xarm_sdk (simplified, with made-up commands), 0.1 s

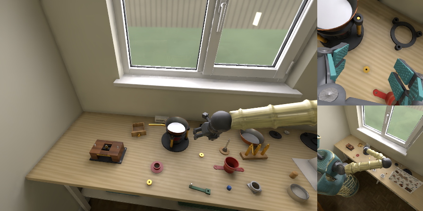R 634 -364 180, 48 -6 -88, -13 -99 0, 90. Base. Camera 137 -16 786, 79 -15 -59, -18 -98 0
arm.set_servo_cartesian([633.6, -364.4, 180.3, -179.8, -28.9, -7.3])
arm.set_gripper_position(681)
base.move(0.0, 0.0, 0.0)

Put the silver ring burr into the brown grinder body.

arm.set_servo_cartesian([604.0, -411.5, 164.8, -180.3, -28.4, -12.1])
base.move(0.1, 0.0, 0.0)
